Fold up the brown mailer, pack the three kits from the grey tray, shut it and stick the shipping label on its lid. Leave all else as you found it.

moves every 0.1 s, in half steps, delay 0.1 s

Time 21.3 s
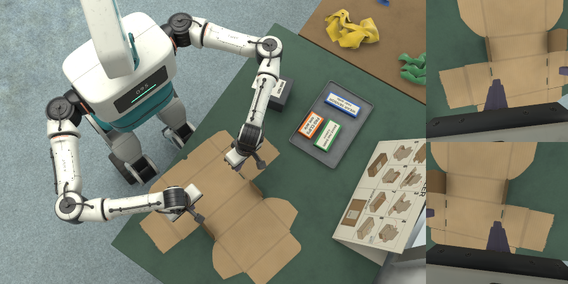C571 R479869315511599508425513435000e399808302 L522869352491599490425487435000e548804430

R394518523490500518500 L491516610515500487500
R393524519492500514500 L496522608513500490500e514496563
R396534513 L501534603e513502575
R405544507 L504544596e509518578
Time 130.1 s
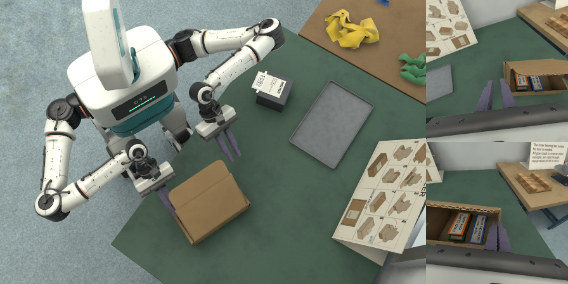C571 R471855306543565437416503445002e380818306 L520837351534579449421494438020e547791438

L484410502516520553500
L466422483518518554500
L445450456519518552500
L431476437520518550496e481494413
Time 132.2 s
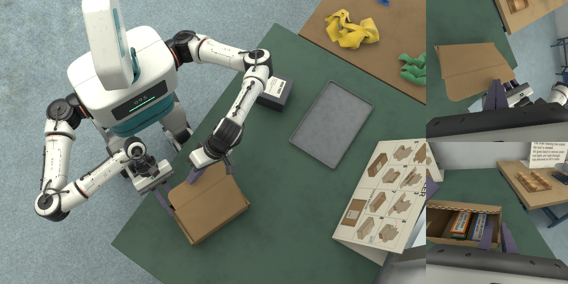C571 R469852309543566438416503445020e380815306 L484824326459587472428450451000e537793411

R461482500496510509500e500474504
R448494473494514513500e481478503 L499504502
R458502457504488506500e407502503 L493518512
R474504454515454496500 L483536523
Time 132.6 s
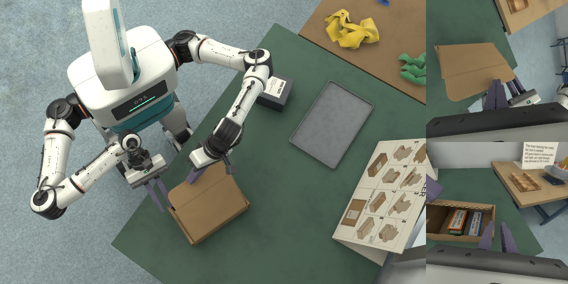C571 R462849308535567434413497450020e378811307 L484824327458586472429450451000e538792411

R488502458520440489500 L477550532
R503502462517438486540 L476562535
R518502469514436482540 L478568534
R529502473513436480540 L480570531
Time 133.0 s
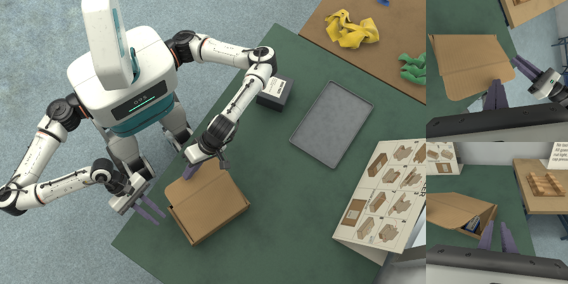C571 R459850298563570467444512418020e342822314 L479836334459586471429450451000e543798417

R539502480512438477540 L484572526
R548506486511440474540 L489568519e511520509
R557510494510442472540 L492564514e508516506
R563512501509442469535 L493560510
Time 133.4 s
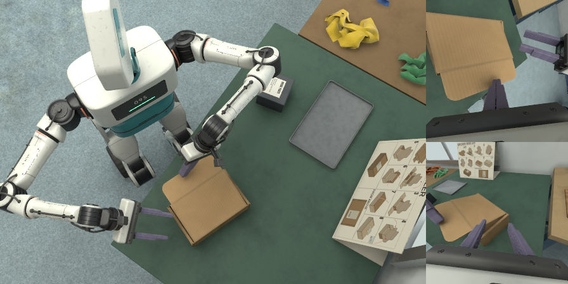C571 R466851294580560503484526405071e343828314 L475849339459586471429450451000e546802419

R570516511509444465500 L497552507
R573518517508446462500 L498542505
R574522521507452464500 L499524502
R576524527508460466500
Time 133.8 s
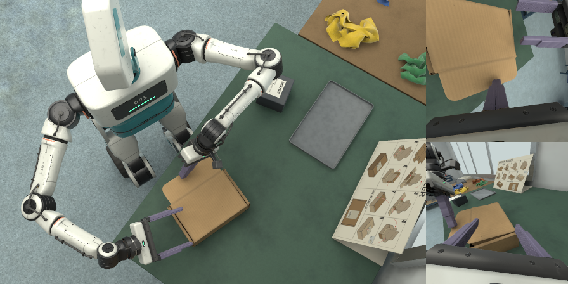C571 R481854296582537543533531411106e364841308 L474860340459586471428450451000e548806419

R580530537505476478500 L500500500
R583536545501492492494e573520512
R555530533493500495500e527512508
R520518515486502492500
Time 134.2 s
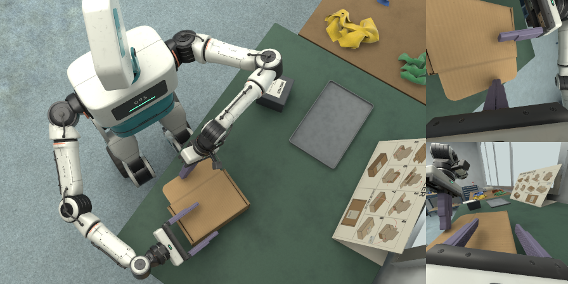C571 R499860305576521561555527421106e388849310 L474861340459586472428450451000e548807419

R497512507482502490500
R493508506483502488500 L500502500
R497508503488500493500 L501520498
R497506501495500498500 L502540496
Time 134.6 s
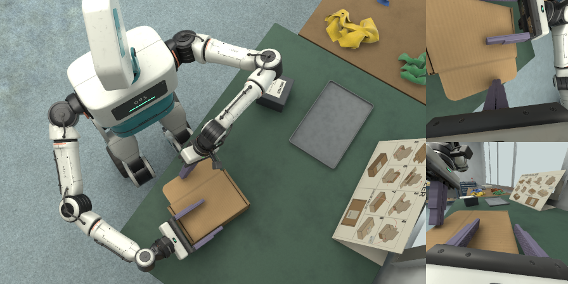C571 R501863308579522558556514418100e385852311 L474861340459587472428450451000e548807419

L505544493
L509538489e499510493
L511534485
L512530483
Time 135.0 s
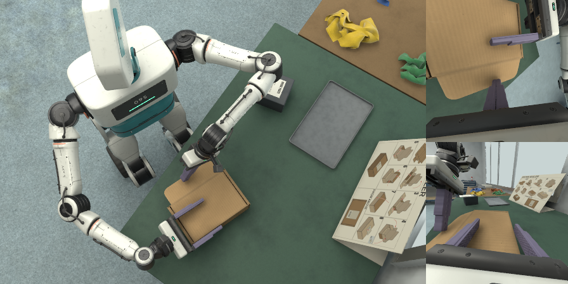C571 R500863308579522557556511418100e385852311 L475869339458586472428450452000e548810418

L503522499503498497500
R499508497 L487514520505498493500
L476518535508500491500
L475518537509500489500
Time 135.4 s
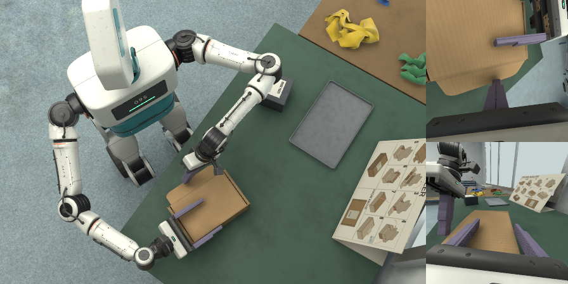C571 R500863308579521557556511418100e385852311 L475872339461588472428452450000e548810417

L484512526
hold
hold
hold
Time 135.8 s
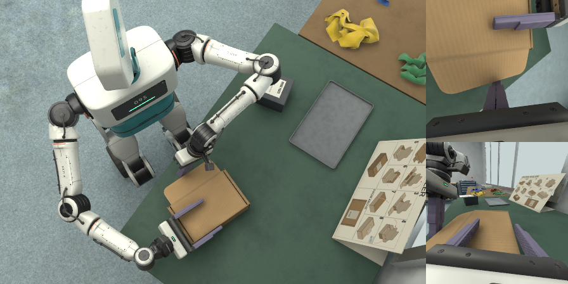C571 R500863308579521557556512418100e385853311 L472875345465590476426457448000e546808416

hold
hold
R502496495519500512500 L504498491
R506488492537500525500 L509496484
R507482490543502526500 L514490478
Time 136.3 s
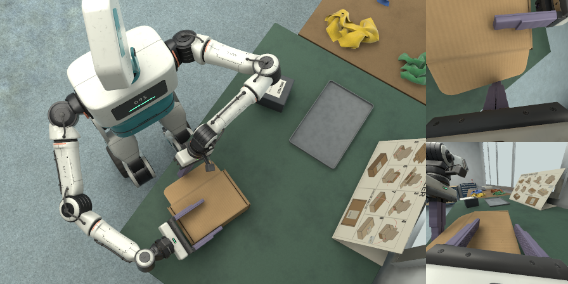C571 R501862307578520559555523420100e386852311 L472874344465591476426458448000e546808415

R505482493541502520500 L518480473
R504486495540502518500 L522470470
R503486497538502517500 L523464468
R504488500534502517500e518508508 L523462468e491482492
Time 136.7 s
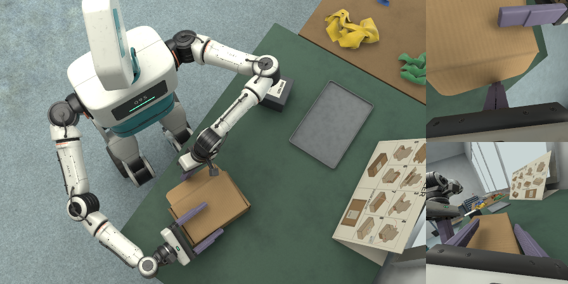C571 R502859304577513562547554430101e393850311 L475870339465591477426458448000e546808414

R504490500530502515500e518512508 L521466468
R503494499526502511500 L523476468
R503496499518500508500 L523486467
R502496501513500506500 L523494467
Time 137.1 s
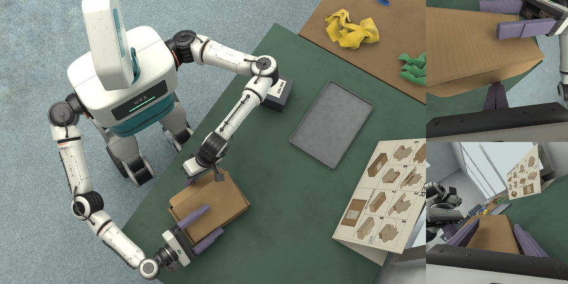C571 R503857303578508562539571442100e396851313 L480863333465591476426458448000e544805412

L523500468
R496502505493496497500 L515500480
R493506510478494490500 L506500492
R493508510471496487500 L502500496
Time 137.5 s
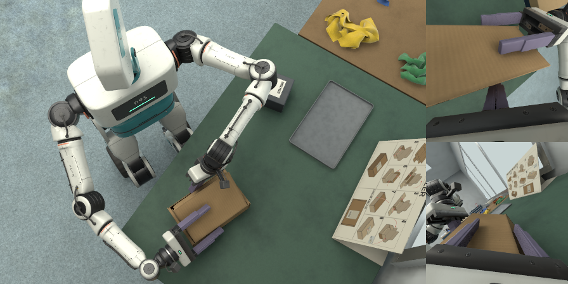C571 R503857303577509563540570441099e397851313 L483863328465591477426458448000e543807410

R493516512467494486500
R493516510467494486500 L500496500
R493518510469496486500 L498496504
R494516508471496487500 L493494512
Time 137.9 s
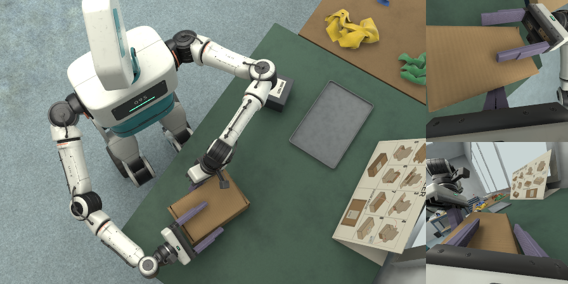C571 R502859305577515563549550429100e395852312 L483863328465591476426457448000e543807410

R494516508472496490500 L488494519
R496510505481498494500 L492496514
R497504501
L499500502
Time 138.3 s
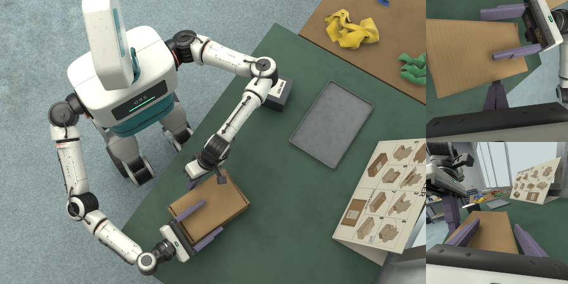C571 R501860306577519561553535423100e391853312 L481862331465590476426457449000e543806411

hold
R500504500496500498500
R498510504484498491500e487500499
R496516505471498485500
R496516505466500483500
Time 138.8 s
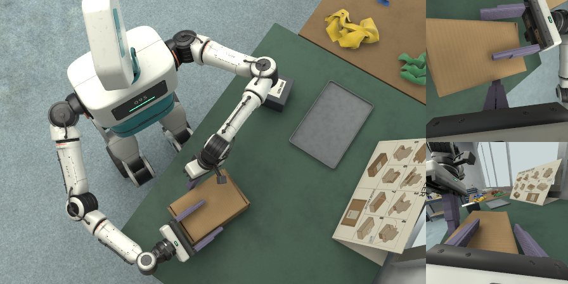C571 R501861307577520561554530421100e390854312 L481862331465590476426457448000e543806411

R497514503469500482500
R498512504479500484500
R499510502487500490500
R500512500493500497500
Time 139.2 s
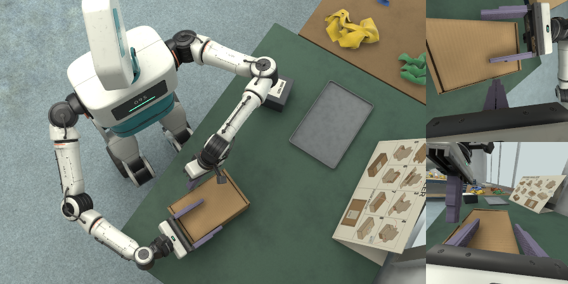C571 R500863308580522556556506418100e385857313 L481862331465590476426457448000e543806411

R500510500496502505500 L502494501501500498500
R496484500500512526500 L504456506499500487500
R492454503503524547500 L506416516496498474500e474426504
R483432508505532553500 L513404534495498467500e472412518
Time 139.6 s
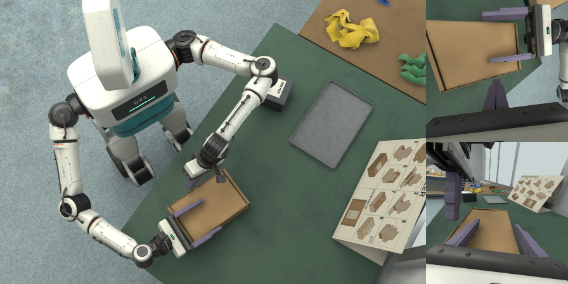C571 R500861308580531551550511414100e380850310 L482856332471593475423462448000e541798412

R474436510505534553500 L524414554497496466540
R464444513506538551500 L535432570497496466540
R455446517506542551460 L540446583498498469540
R446452522505544548460 L541462590499498471540
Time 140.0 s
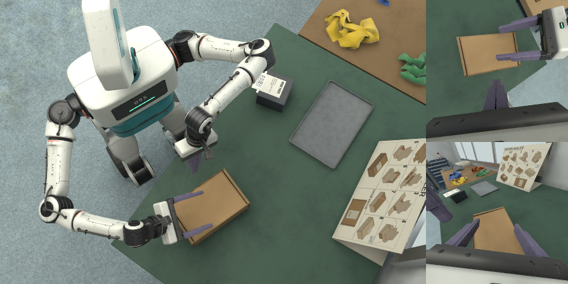C571 R494849310575557534522527406100e375834306 L486840342493596472418479447000e538786419

R439458525503546543460e483406504 L544474594500498474538e508474571
R429464528502550540500 L545486596500498476500
R420468533500552539500 L542492593501498478500
R411474538499552537469 L527498558
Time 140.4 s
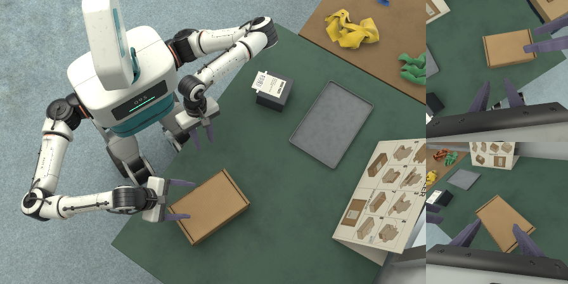C571 R481839315560579511478529407081e371814307 L496833363513595470416495446048e540781434

R402478540496554533500
R397484540493554530500 L500502500503500499500
R396488544492550527500e487438525
R394494547491548525500e486442527
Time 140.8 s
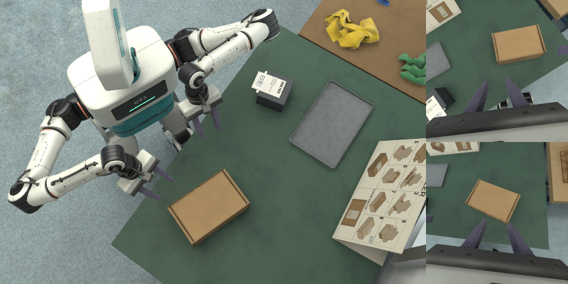C571 R460834324539591486437515424056e367799311 L499833370519594471416500446050e542781440

R400496544491544520500e489452526
R439500525494526513500
R478502510
R498502504503500503500
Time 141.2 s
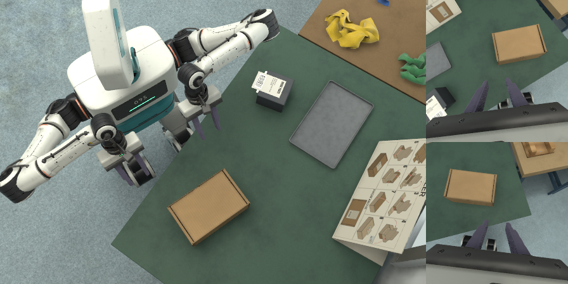C571 R441833331520593470416501446050e364789316 L499833370519594471416500446050e542781439

hold
B500500501
B500500507
B500500519
